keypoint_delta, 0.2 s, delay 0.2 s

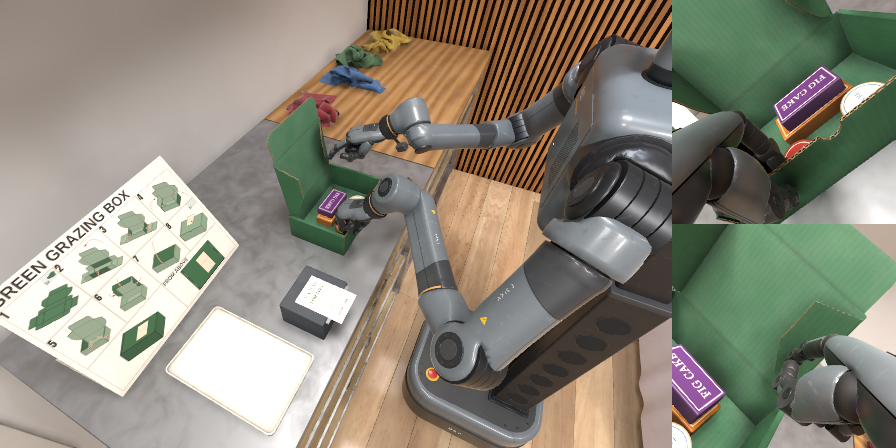R 43 634 810, -25 97 6, -94 -26 22, 0, tips 35 77 94, 30 111 120, 6 40 65, -13 38 59. L 42 707 609, -1 100 -1, 88 1 -47, 0, tips 17 -40 122, 24 -53 124, 6 -53 124, -14 -42 56. Base. Camera 1555, 0 75 67, 100 1 0

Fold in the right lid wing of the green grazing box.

R533505533496500485495499473t500500500i500501500m500500501r500500500 L500508499506501497498501501t506470485i499512495m500514493r500500500
